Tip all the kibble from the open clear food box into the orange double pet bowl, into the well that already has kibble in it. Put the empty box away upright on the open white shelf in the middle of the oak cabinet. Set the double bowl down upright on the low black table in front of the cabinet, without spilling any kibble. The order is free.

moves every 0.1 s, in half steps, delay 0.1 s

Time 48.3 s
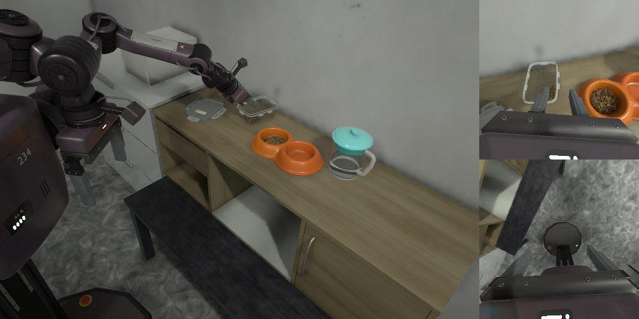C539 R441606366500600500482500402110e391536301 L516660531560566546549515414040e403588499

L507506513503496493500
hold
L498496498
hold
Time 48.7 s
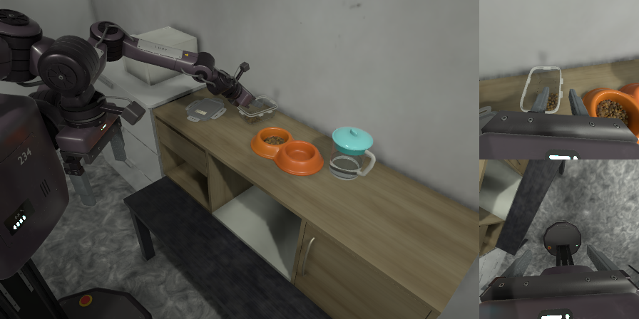C539 R441606366500600500482500402110e391536301 L519662535561561550554514417040e405592500

hold
hold
L497496496
hold
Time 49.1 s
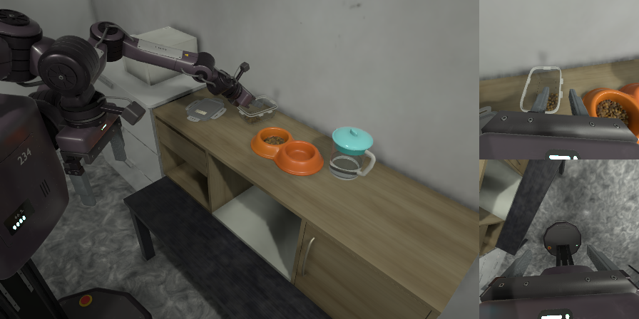C539 R441606366500600500482500402110e391536301 L519663535561561550554514417040e405592500

L497494496
hold
hold
hold
L501510504
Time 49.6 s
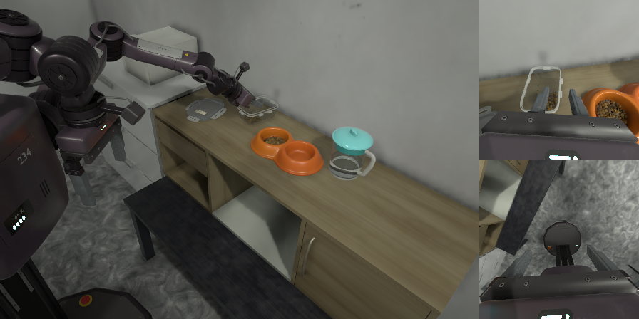C539 R441606366500600500482500402110e391536301 L519662534562561550554514417040e405592500

L507526507
L514544511
L519556517502502498500
L520556519
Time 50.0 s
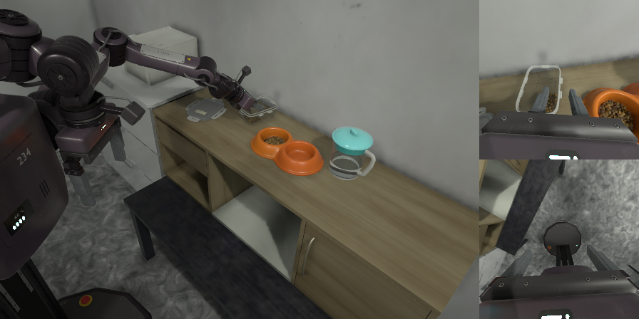C539 R441606366500600500482500402110e391536301 L522668536562561550554514417040e407598500

L517546515
L510530508500500500500
L505516503
L500504500
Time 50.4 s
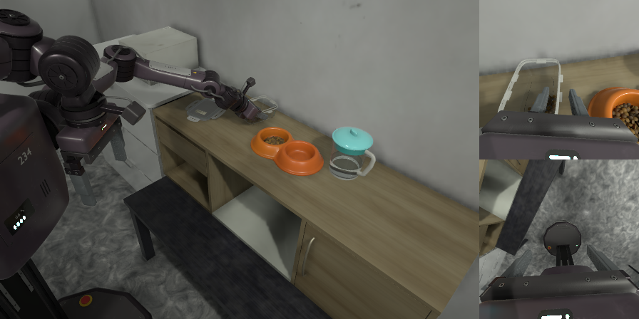C539 R441606366500600500482500402110e391536301 L526679540562561550553514416040e410610500

L498500498
hold
hold
L498496498500500500460
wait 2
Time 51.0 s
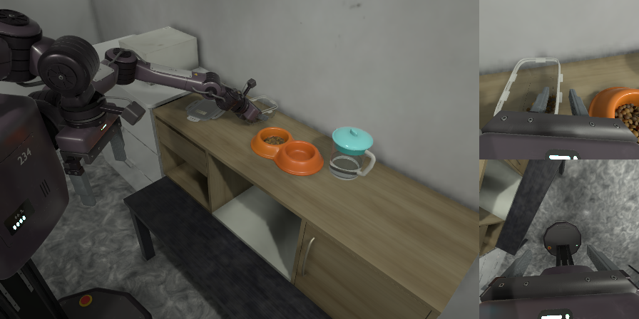C539 R441606366500600500482500402110e391536301 L526680540562561550553514416040e411611500

hold
hold
hold
hold
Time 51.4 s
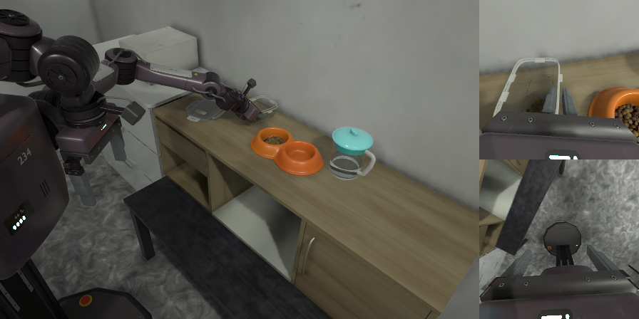C539 R441606366500600500482500402110e391536301 L526680540562561549553514416013e411611500

hold
hold
L498486498
L497472496
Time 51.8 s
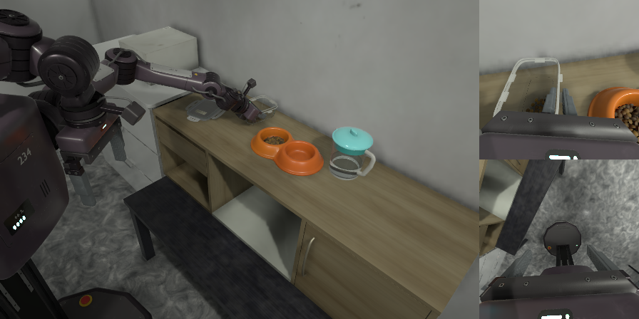C539 R441606366500600500482500402110e391536301 L526680540562561549553514416012e411611500

L502450489498496498500
L510432480493490497500
L521426470487482496500
L529434458483476495500
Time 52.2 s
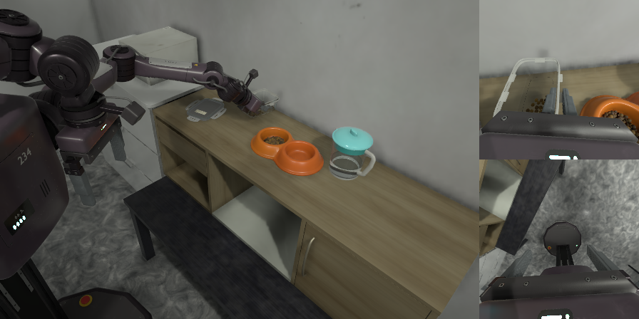C539 R441606366500600500482500402110e391536301 L528668537560562551558510419012e410609500

L534452453480472494500
L535464450480470494500
L535472448478470494500
L533474449478470492500
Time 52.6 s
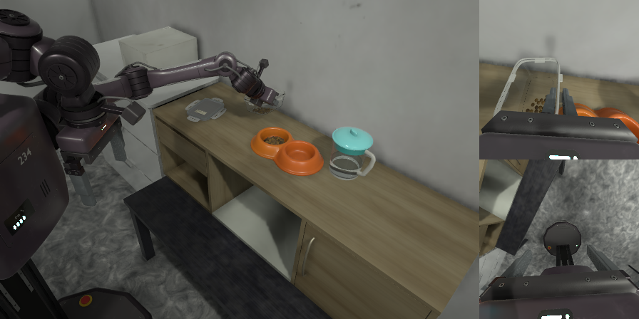C539 R441606366500600500482500402110e391536301 L536659527552567553574496433012e421622494

L531476449480470492500
L529476452480470494500
L529478452478470494500
L529480450478470492500
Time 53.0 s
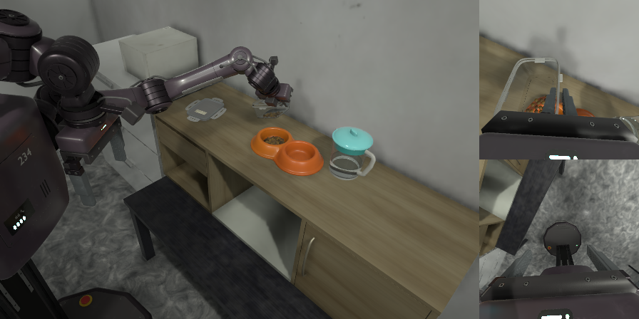C539 R441606366500600500482500402110e391536301 L544654517543574552587482453012e436628483

L527482450478470492500
L525482452478470494500
L523484453480470494500
L523486451480470494500
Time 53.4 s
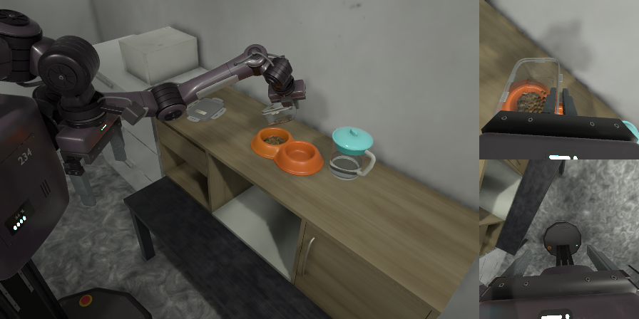C539 R441606366500600500482500402110e391536301 L550651506536580548593472478012e449626472

L523488451478470492500
L521490451478472492500
L518492454480472494500
L516492456482474493500
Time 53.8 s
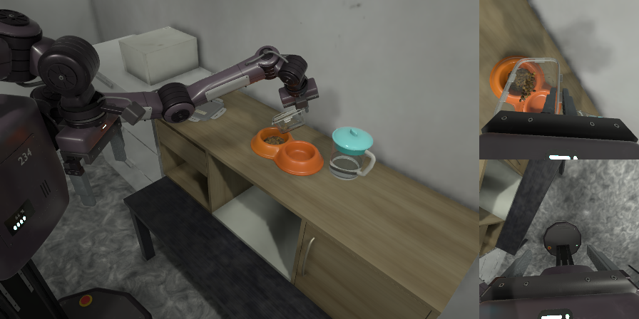C539 R441606366500600500482500402110e391536301 L556649496530586541594465505012e456622463

L512494467487482494500
L506496478491488498500
L500496488496494499500
hold
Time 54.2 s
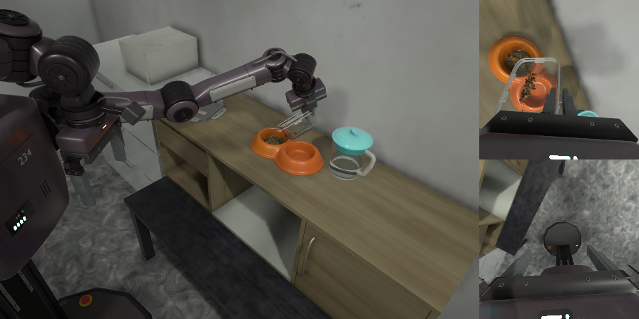C539 R441606366500600500482500402110e391536301 L559649489527589537591464520012e459618458

hold
hold
hold
hold
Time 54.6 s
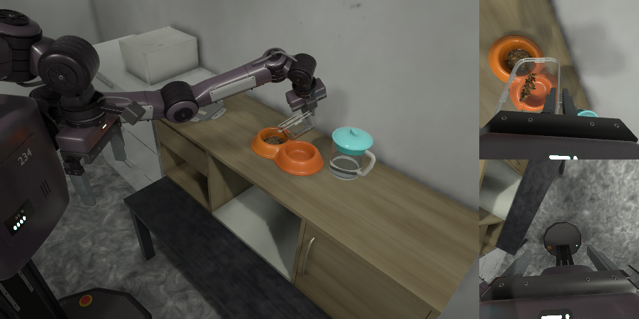C539 R441606366500600500482500402110e391536301 L559649489527589537591464520012e459618457

L493496497
hold
hold
hold
L494496501495498497500
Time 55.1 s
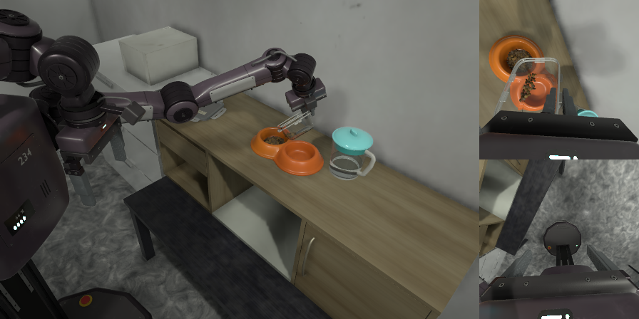C539 R441606366500600500482500402110e391536301 L559649489527589537591464520012e459619457

L491494504492496491500
L486494511487494484500e487520519
L483494516484492479500
L481492518481490477500
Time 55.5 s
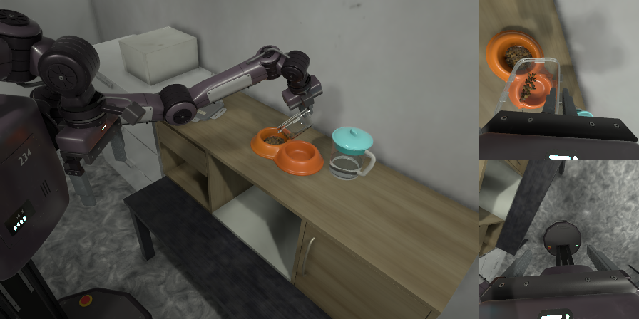C539 R441606366500600500482500402110e391536301 L557648492534589531587458527012e458622460

L481494518481490477500
L481494516484492479500
L480496514486494480500
L482496514488494480500
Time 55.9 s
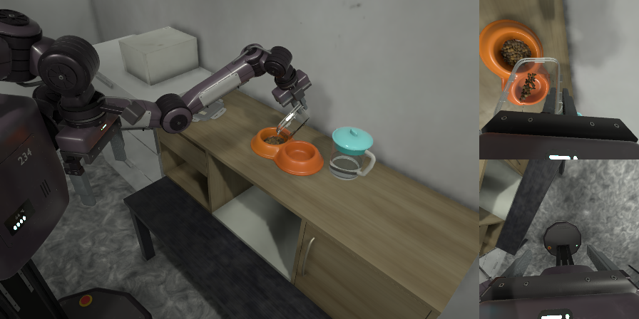C539 R441606366500600500482500402110e391536301 L554648496547585522576448538012e453631463

L482496514488492482500
L482496512489494484500e483536497
L482496512489494484500e484538493
L482498512491494483500e484536491
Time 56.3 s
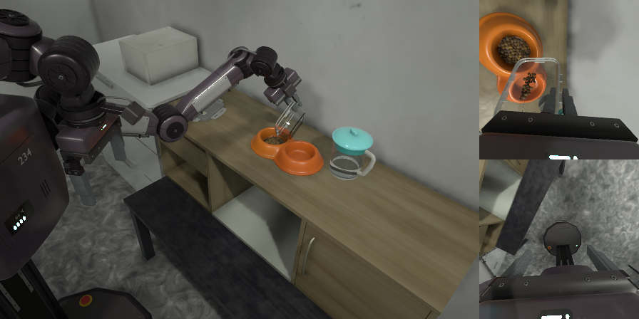C539 R441606366500600500482500402110e391536301 L550647499557580517567442547012e449639463

L480496512490494481500e484536489
L480494510490494481500e484534489
L480494510491494483500e484528491
L480494510491494483500
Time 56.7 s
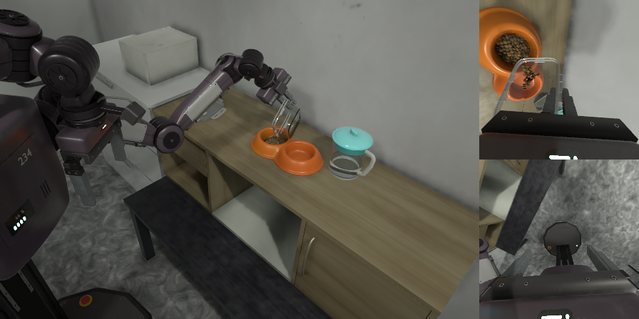C539 R441606366500600500482500402110e390536301 L547647502567573514556438554012e446647460

L480494510490494481500
L479496508490494481500e488530478
L478496510490494481500e489528476
L477496508492494481500
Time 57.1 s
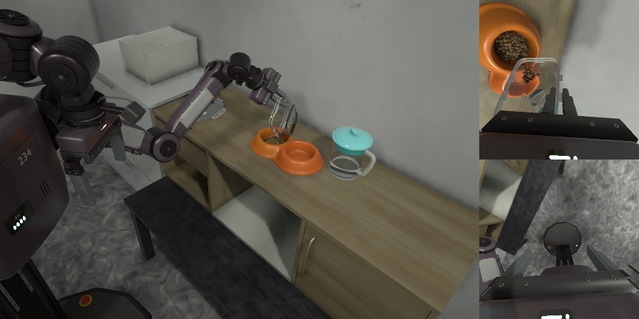C539 R441606366500600500482500402110e391536301 L542647505576564512545435561012e443653457

L476496511493492483500
L475496509490494481500
L477496508492494481500
L477498508492494481500
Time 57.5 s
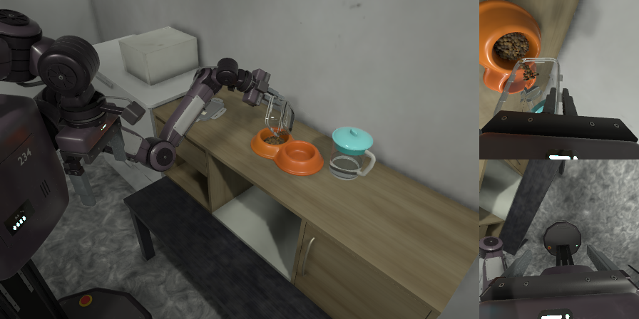C539 R441606366500600500482500402110e391536301 L538646507584553512532434568012e440659452

L475498509492494481500
L477500506492494479500
L474502505492494479500
L473502505492492477500
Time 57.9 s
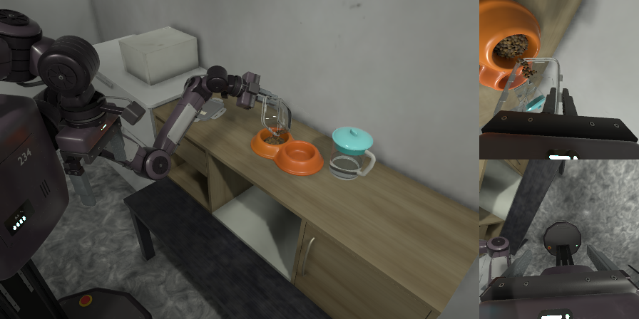C539 R441606366500600500482500402110e391536301 L533647509590541514519434573012e436664447

L473504505492492477500
L473504505492492477500
L474504505494494479500
L480504504495496485500
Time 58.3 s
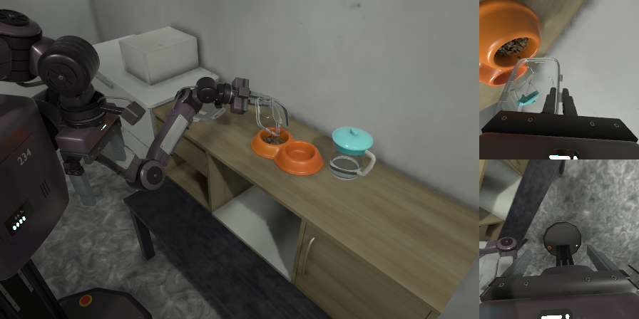C539 R441606366500600500482500402110e391536301 L527648511595527517504437578012e432669440

L486502503498496488500
L492498500
hold
hold
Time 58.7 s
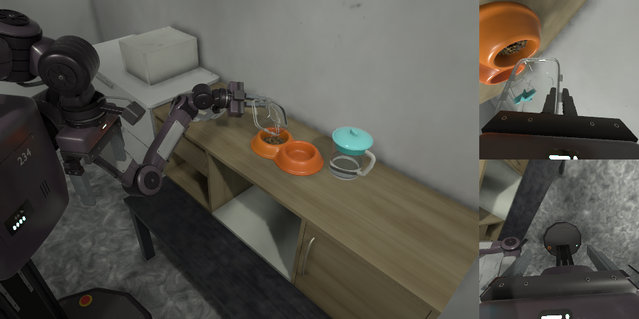C539 R441606366500600500482500402110e391536302 L525649511596520519498438579012e430671436

hold
hold
hold
L500496500
hold
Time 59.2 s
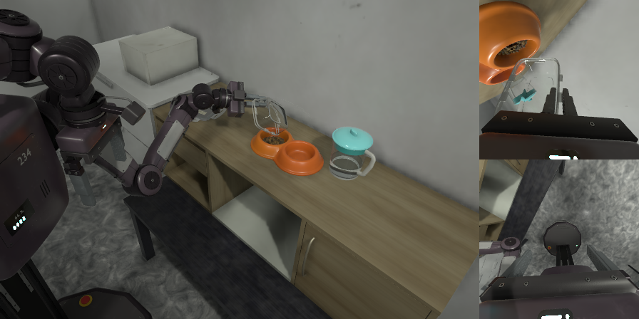C539 R441606366500600500482500402110e391536302 L525649511596520519498438579012e430671436

hold
hold
L497490486504502501500
L495480473509506504500
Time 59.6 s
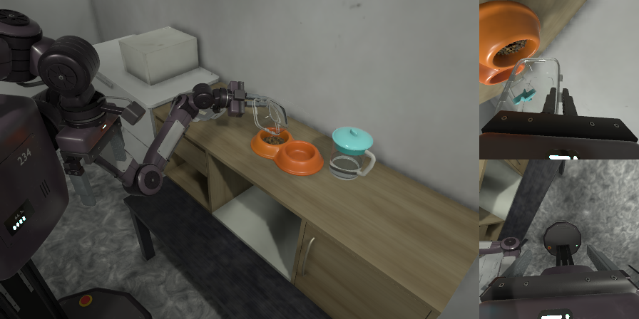C539 R441606366500600500482500402110e391536302 L525649511596520519498438578012e430670436

L493468452518508507500e489506498
L492460436526510509500
L489464423529512513500
L488474415529512515500
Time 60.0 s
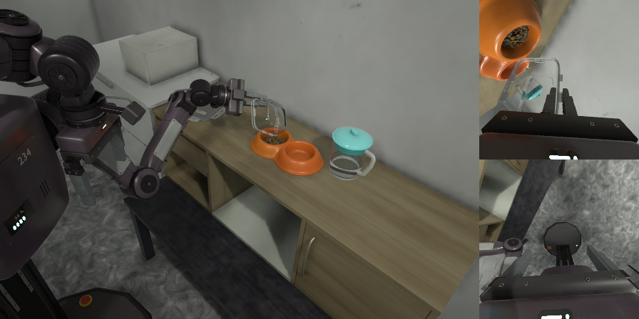C539 R441606366500600500482500402110e391536301 L524642500596524516507427568012e428672435

L489490410530508517500
L488500407530506519500
L486506407532506520500e436526498
L486508407532506520500e422526529
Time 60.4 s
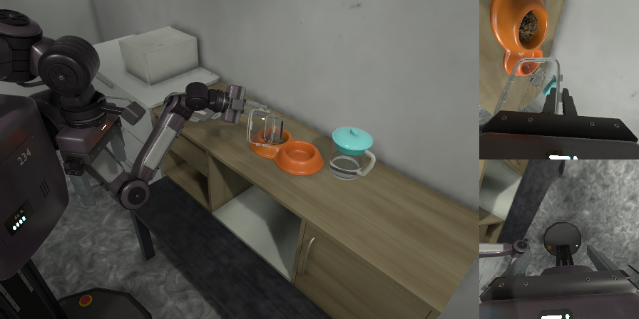C539 R441606366500600500482500402110e391536302 L522641480593533517522415548012e422675430

L487510409530504519500e417518567
L486510407530504519500e425500610
L486510405530506519500e450472644
L487512403530506519500e490442651
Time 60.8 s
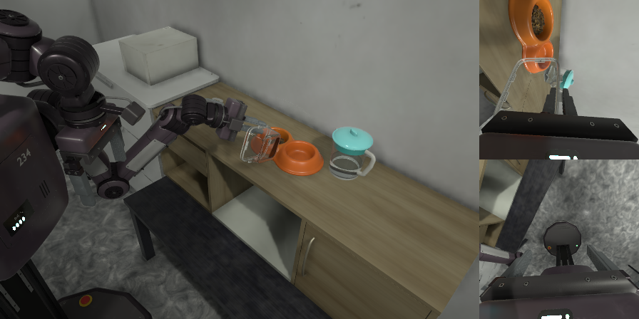C539 R441606366500600500482500402110e391536302 L519644460587543523537411526012e405679444

L487512403528506519500e531426630
L486512405528506521500e562424590
L487512409530506521500e580440544
L487516409530506519500e585458508
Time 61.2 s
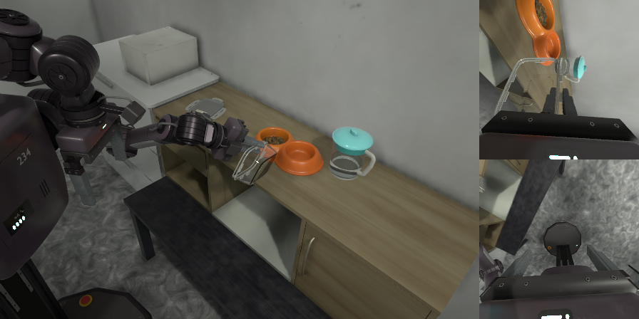C539 R441606366500600500482500402110e391536302 L517647440581550530551414504012e409664473

L486520415530508519500e581472485
L486526419530508519500e570486470
L488540429530510519500e556494465
L488552439528512519500e541496468
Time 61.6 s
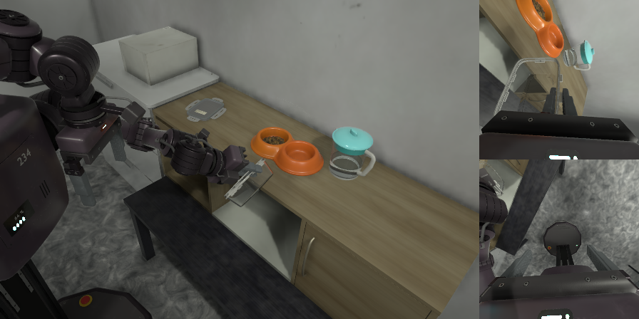C539 R441606366500600500482500402110e391536302 L514653422576552539562424482012e426656472

L487568452528516519500
L489578463528518519500
L490590478526518519500
L491598487524518518500
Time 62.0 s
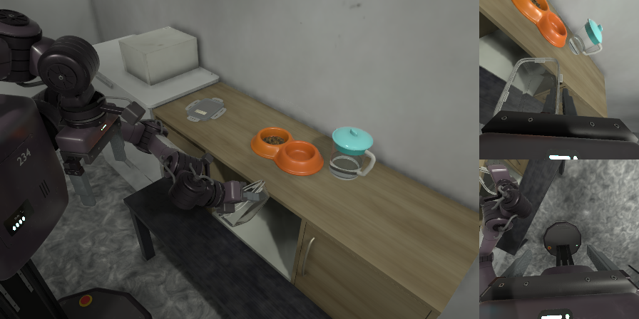C539 R441606366500600500482500402110e391536302 L512669413573554542569440459012e433654468

L491604496524520518500
L491604498522522518500
L491606498522522518500
L492606500522520518500
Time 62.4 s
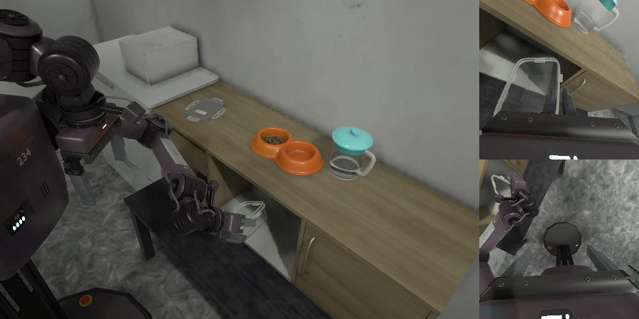C539 R441606366500600500482500402110e391536302 L510692412572556541568458439012e435651470

L490606502522520518500
L491604504522520518500
L496604511523522516500e526486479
L499604516521522516500e524492475
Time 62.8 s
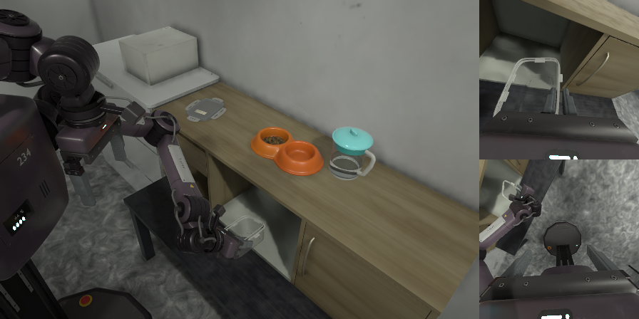C539 R441606366500600500482500402110e391536302 L509716413570559540561479424012e442646466

L505598527521520514500
L513592538519518515500
L520584551517518513500
L526574562514516511500
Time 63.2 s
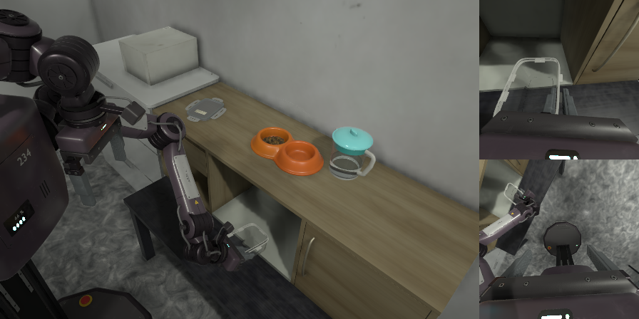C539 R441606366500600500482500402110e391536302 L512738420570560539551498414012e447645460

L534560573512514508500
L540548580509512506500e508496488
L545536583507512505500e508496490
L547530587507510503500e502504491
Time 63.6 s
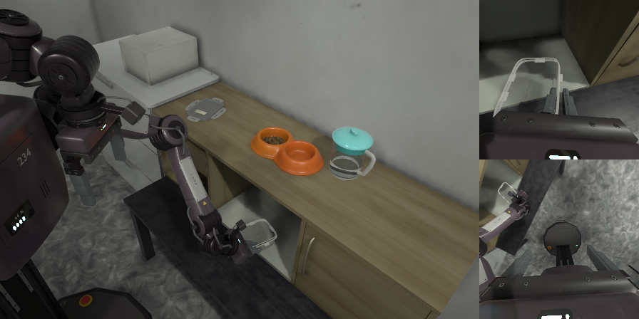C539 R441606366500600500482500402110e391536302 L521751437570561537541508409012e449644457

L546526589504508501500e497512493
L545526585504508501500
L539528574504506501500
L529530557504504501500
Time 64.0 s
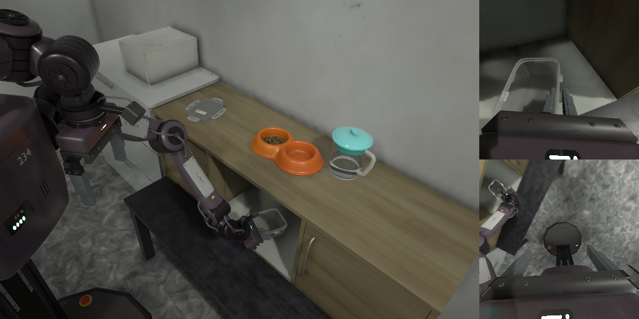C539 R441606366500600500482500402110e391535302 L530757454572561535535511407012e449646455

L517530537502504502500
L508528519
L501518506
L496510501
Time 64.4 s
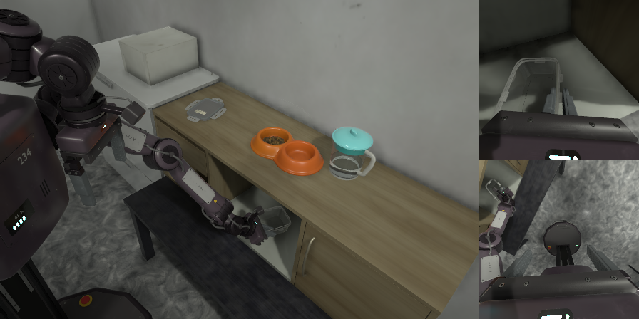C539 R441606366500600500482500402110e391535301 L536765463572561533532513406012e445655447

hold
L496498499
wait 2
L496498499500500500540
L496498499500500500540
L496498499500500500540
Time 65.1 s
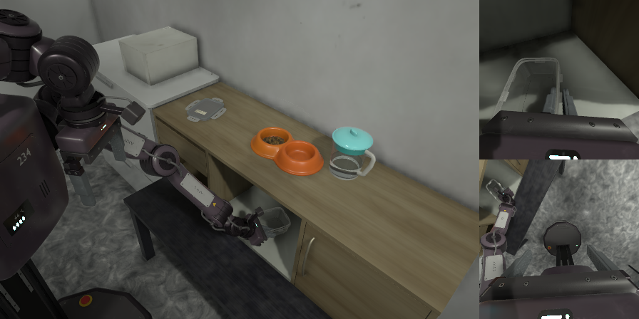C539 R441606366500600500482500402110e391535302 L535766464572561534533513406012e443658444

L498498498500500500540
L498498498500500500540
L498494498500500500532
hold
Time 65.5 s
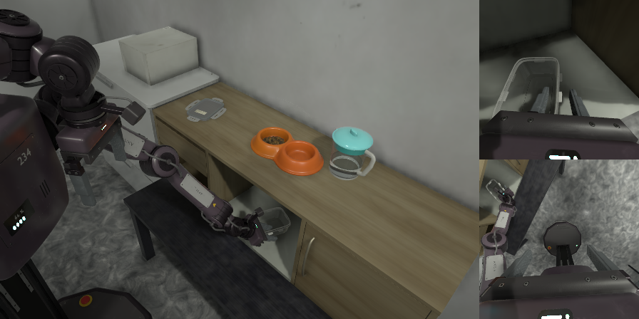C539 R441606366500600500482500402110e391536302 L535766463572561534533513406047e443659443

hold
hold
hold
L495492497
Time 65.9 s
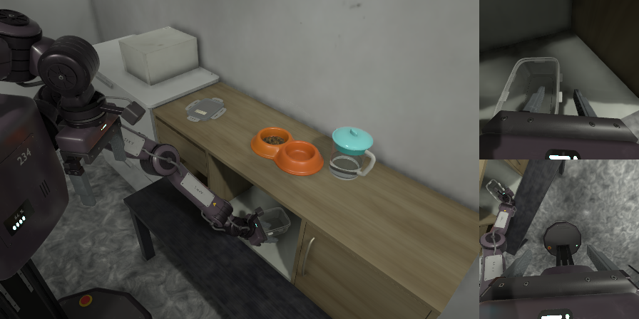C539 R441606366500600500482500402110e391535302 L535766463572561534533513406058e443658444

L491482496
L485464495502500500500
L475448488
L464436482503504504500
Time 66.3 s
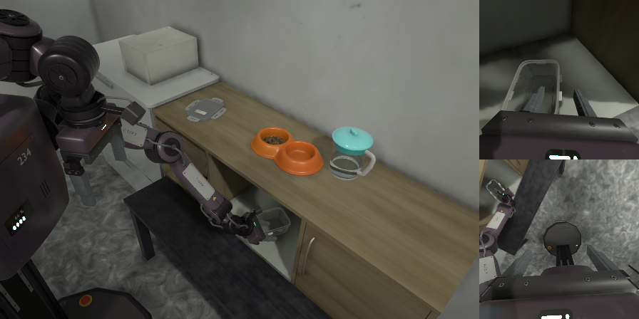C539 R441606366500600500482500402110e391535302 L533761462572561534533514406058e446652451

L450430475505510507500
L439430469506516509500
L432430464509520513500e479438571
L430426465511524516500e465446572
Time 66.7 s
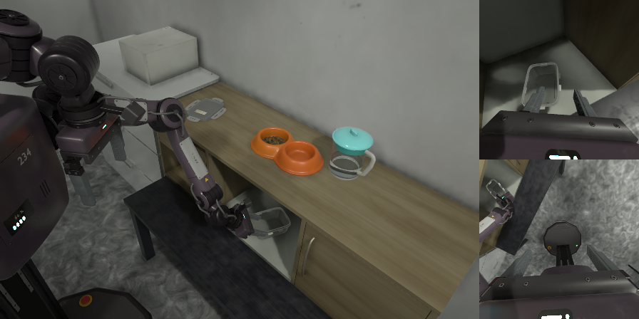C539 R441606366500600500482500402110e391536301 L521746457571564530523519405058e447636469

L435420468513526516500e458446567
L444412476513526516500e456442559
L452406485512524518500e450440557
L462402495512524518500e441444554
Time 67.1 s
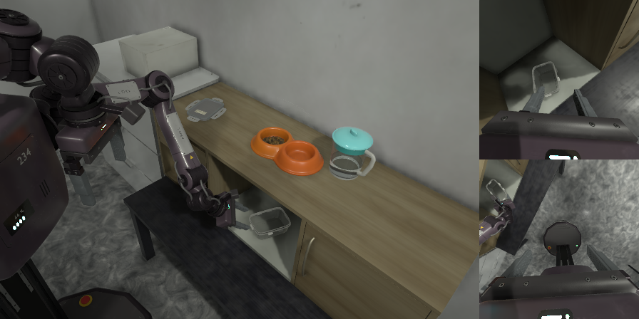C539 R441606366500600500482500402110e391536302 L508728450567570523502529404058e438623484

L470398502511524516500e436452547
L475396507511522516500
L480394510511522516500
L482394514511522516500
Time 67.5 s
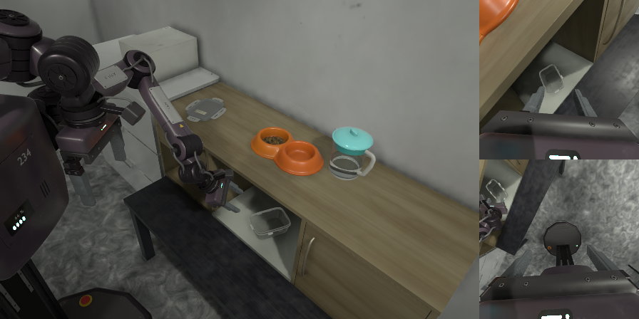C539 R441606366500600500482500402110e391536302 L502706451562576518482536408058e424612495

L485396517511524516500
L491400526513524516500
L497404535514524518500
L504414544514526520500
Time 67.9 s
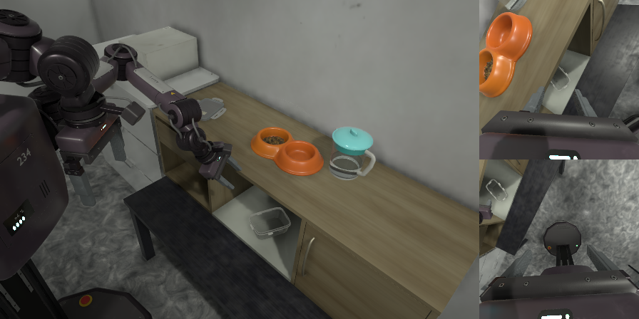C539 R441606366500600500482500402110e391536302 L499684455556582514461540417058e412608499

L515428554514528522500
L525448565514528522500
L534464573514528520500
L542480580514528520500
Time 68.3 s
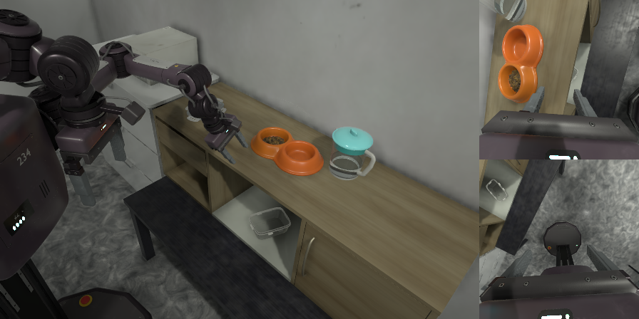C539 R441606366500600500482500402110e391536302 L503670468545588512439540432058e410607500

L547494585514526520500
Re505500503 L549504584514524518500e550482482
L550510580513524516500
L544506569511520512500
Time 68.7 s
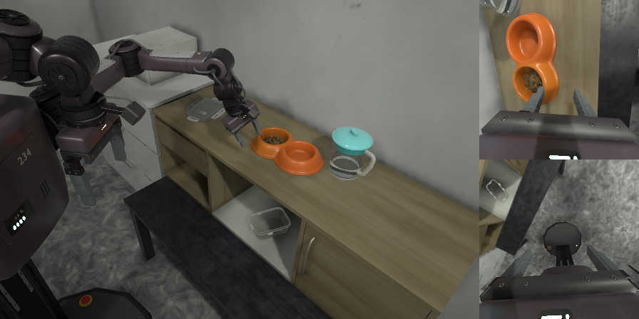C539 R441606366500600500482500402110e391536301 L514670487534593512421536450058e418604497

L528508548508514509500
L514502528505508503500
hold
L498498500502500500500
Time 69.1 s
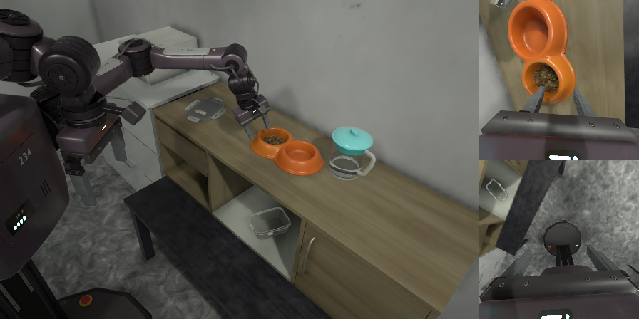C539 R441606366500600500482500402110e391536301 L520671496530594513415533459058e426602494

hold
hold
hold
hold
hold
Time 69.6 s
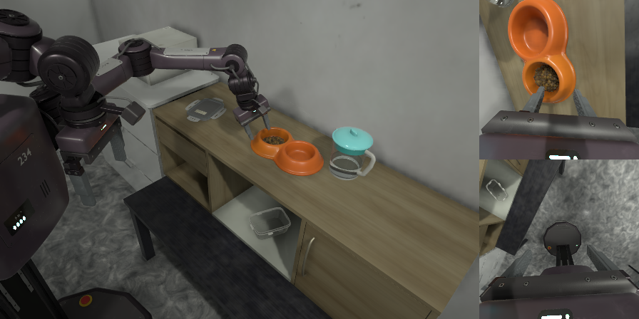C539 R441606366500600500482500402110e391536301 L520671496530594514415533460058e426602494

L498500498
hold
L498498498
hold
L498498498
L496508499
L496520499
